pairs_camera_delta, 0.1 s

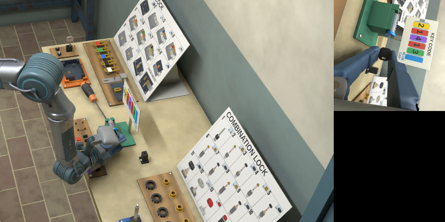R -161 98 1946, 61 -36 71, 30 -72 -62, 25. Camera 1515, 12 -71 -69

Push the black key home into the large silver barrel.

position x=-1 y=-5 z=+3 grip=-25
